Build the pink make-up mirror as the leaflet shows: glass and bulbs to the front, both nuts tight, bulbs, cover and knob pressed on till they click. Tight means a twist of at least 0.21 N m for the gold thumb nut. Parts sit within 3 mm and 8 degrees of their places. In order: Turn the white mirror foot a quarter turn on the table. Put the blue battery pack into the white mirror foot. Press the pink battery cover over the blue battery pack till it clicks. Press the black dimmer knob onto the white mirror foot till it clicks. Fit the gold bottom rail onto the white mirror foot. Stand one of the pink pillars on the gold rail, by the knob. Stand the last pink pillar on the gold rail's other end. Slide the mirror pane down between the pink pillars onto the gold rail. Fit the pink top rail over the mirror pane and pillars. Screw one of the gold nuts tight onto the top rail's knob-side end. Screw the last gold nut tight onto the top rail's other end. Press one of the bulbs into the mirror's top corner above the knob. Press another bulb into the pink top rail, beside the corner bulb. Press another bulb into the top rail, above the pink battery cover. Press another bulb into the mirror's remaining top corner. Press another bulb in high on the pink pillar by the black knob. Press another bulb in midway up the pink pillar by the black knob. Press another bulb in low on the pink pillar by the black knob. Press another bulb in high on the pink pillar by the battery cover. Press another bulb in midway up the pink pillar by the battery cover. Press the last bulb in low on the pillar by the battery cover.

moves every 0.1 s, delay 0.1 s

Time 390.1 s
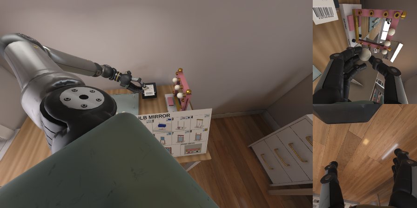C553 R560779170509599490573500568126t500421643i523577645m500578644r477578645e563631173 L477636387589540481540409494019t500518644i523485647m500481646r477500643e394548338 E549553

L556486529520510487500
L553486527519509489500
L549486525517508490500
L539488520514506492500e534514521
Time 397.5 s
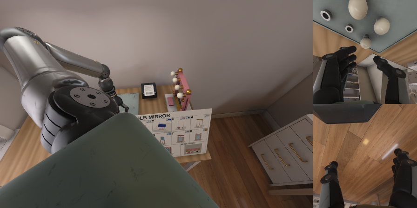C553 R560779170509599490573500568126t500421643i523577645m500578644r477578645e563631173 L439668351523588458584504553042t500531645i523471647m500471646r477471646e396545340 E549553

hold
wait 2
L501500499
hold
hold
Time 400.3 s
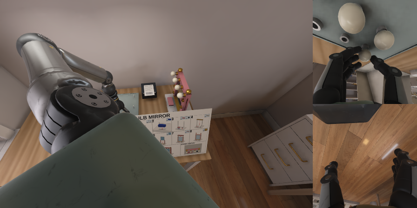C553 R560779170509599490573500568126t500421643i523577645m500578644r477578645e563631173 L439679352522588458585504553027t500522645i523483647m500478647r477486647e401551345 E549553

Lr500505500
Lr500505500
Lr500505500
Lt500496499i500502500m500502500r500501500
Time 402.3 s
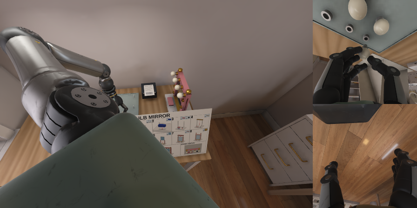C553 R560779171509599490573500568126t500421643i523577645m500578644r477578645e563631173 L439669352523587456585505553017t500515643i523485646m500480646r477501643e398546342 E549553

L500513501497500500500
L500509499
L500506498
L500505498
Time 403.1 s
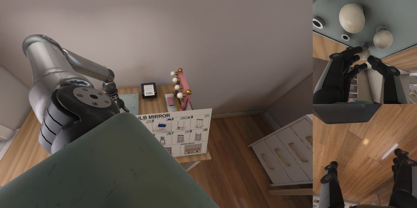C553 R559779170509599490573500568126t500421643i523577645m500578644r477578645e563631173 L439677352522585452585507553017t500515643i523485646m500480646r477501643e402553346 E549553

hold
Lt500492498i500509497m500508498
Lt500497499i500503499m500502499r500499500
Lt500500499i500499500m500499500
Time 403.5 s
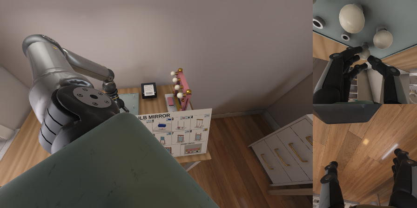C553 R559779170509599490573500568126t500421643i523577645m500578644r477578645e563631173 L439677352522585452585507553017t500515644i523485646m500480646r477502643e402553346 E549553

Lt500500499r500498500
Lt500501500i500499500m500499500r500498500
Lt500501500i500499500m500499500r500498500
Lt500503500i500497500m500497500r500496500
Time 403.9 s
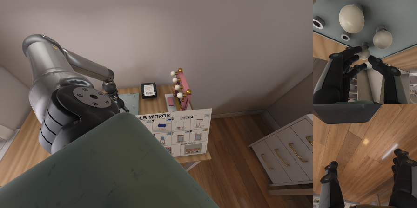C553 R559779170509599490573500568126t500421643i523577645m500578644r477578645e563631173 L439677352522585452585507553021t500517643i523483647m500478646r477500643e402553346 E549553

Lt500509501i500492500m500493500r500489502
Lt500513501i500489500m500490500r500481503
Lt500512501i500491500m500491500r500480503
Lt500507501m500495500r500482502
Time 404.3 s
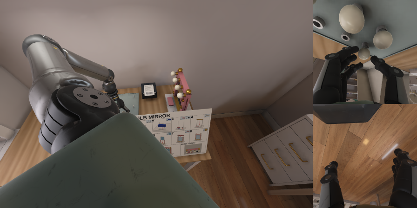C553 R559779170509599490573500568126t500421643i523577645m500578644r477578645e563631173 L439677352522585452585507553037t500526644i523475647m500470647r477486645e402553346 E549553

Lm500499500
L500500498501500500500m500501500
L500503497504500501500m500502500r500497500
L500505495506500501500m500503500
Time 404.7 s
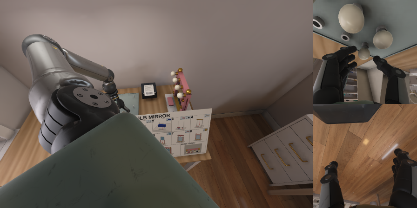C553 R559779170509599490573500568126t500421643i523577645m500578644r477578645e563631173 L439677352522586453585507553044t500530645i523471647m500468647r477472647e402553346 E549553

L500503496505500500500
hold
hold
hold
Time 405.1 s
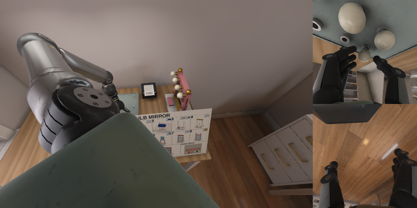C553 R559779170509599490573500568126t500421643i523577645m500578644r477578645e563631173 L439679352522588458585504553042t500530645i523471647m500470647r477471647e401551345 E549553

Lt500496500i500504500m500503500r500504500
Lt500495500i500505500m500505500r500505500
Lt500495500i500505500m500505500r500505500
Lt500495500i500505500m500505500r500505500
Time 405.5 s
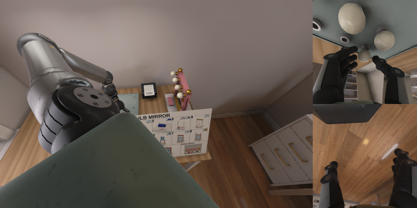C553 R559779170509599490573500568126t500421643i523577645m500578644r477578645e563631173 L439679351522588458585504553034t500526645i523476647m500475647r477476647e401551345 E549553

Lt500495500i500505500m500505500r500505500
Lt500495500i500505500m500505500r500505500
Lt500495500i500505500m500505500r500505500
Lt500499500i500505500m500500499r500505500
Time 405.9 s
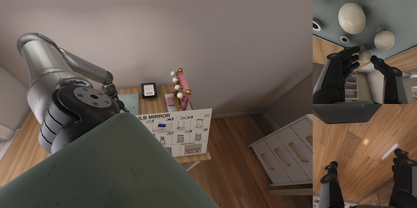C553 R559779170509599490573500568126t500421643i523577645m500578644r477578645e563631173 L439679351522588458585504553026t500522645i523481647m500478647r477481647e401551345 E549553

Li500505500m500499500r500505500
Li500505500r500505500
Li500500499r500505500
Lr500505500
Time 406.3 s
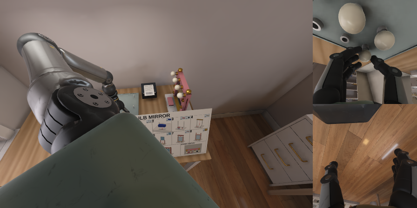C553 R559779170509599490573500568126t500421643i523577645m500578644r477578645e563631173 L439679351522588458585504553027t500522645i523484647m500477647r477486647e401551345 E549553

Lr500505500
Lr500505500
Li500499501r500505500
Lt500496499i500501500m500502499r500501499
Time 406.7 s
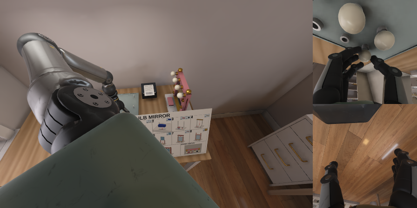C553 R559779170509599490573500568126t500421643i523577645m500578644r477578645e563631173 L439679351522588458585504553027t500522645i523483646m500477647r477492647e401551345 E549553

Lt500489497i500504499m500506499r500503498
Lt500484494i500508497m500509497r500505497
L500492498
L500481498i500509497m500511497r500504498
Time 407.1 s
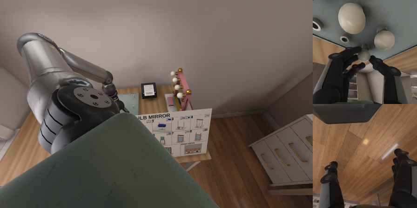C553 R559779170509599490573500568126t500421643i523577645m500578644r477578645e563631173 L439679351522588458585504553023t500518644i523483646m500477647r477497645e401551345 E549553

L500474499t500487495m500512497r500503499
L500474499e490491489
L500481499
L500491499
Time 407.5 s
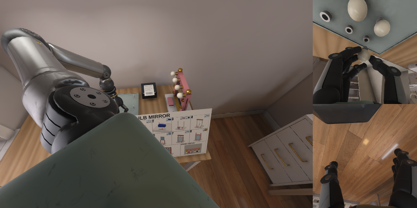C553 R560779170509599490573500568126t500421643i523577645m500578644r477578645e563632173 L439669351522588458585504553023t500518644i523483646m500477647r477500643e397546341 E549553

L500498498499500500500
hold
Li500510497m500512496
L506497500500502497500t500486495m500513496
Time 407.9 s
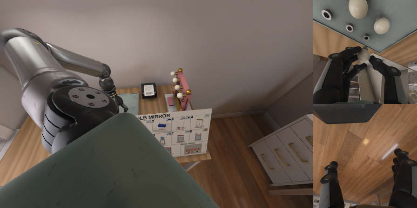C553 R559779170509599490573500568126t500421643i523577645m500578644r477578645e563632173 L439668351522588457585505553023t500518644i523483646m500477647r477500643e396546340 E549553

L516494502499505492500r500501500
L528490504496507485500
L540487506493509478500
L549484507491508472500
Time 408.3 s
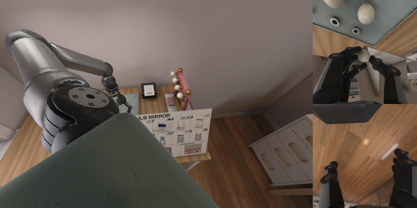C553 R560779171509599490573500568126t500421643i523577645m500578644r477578645e563632173 L448665353532581452588493546022t500518644i523483647m500478647r477501643e398548342 E549553

L553483507488506468500
L550484506487502469500
L544486505488498473500
L539487503489496476500
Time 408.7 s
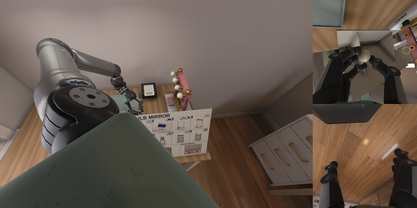C553 R559779170509599490573500568126t500421643i523577645m500578644r477578645e563631173 L471657355559550437581462545022t500518644i523483647m500478647r477501643e407557349 E549553

L532488501491495480500
L525490500492494484500
L521491501493494487500
L520491500494494488500
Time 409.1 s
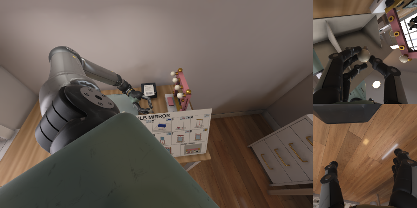C553 R559779170509599490573500568126t500421643i523577645m500578644r477578645e563632173 L484653356573523436565449557022t500518644i523483647m500478647r477501643e411565351 E549553

L522491500494493488500
L525489500493490486500i500511496e500540486
L530487500491487484500e501548481
L533485500490485483500e500548476
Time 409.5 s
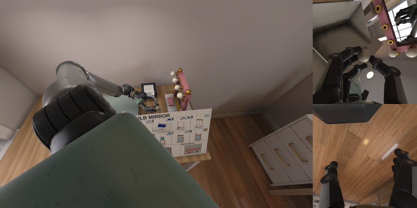C553 R559779170509599490573500568126t500421643i523577645m500578644r477578645e563631173 L495648357582502443548445568022t500518644i523483647m500478647r477501643e411577347 E549553

L536483500491482482500
L538480500492478483500
L533482500493480486500
L523485500495485490500
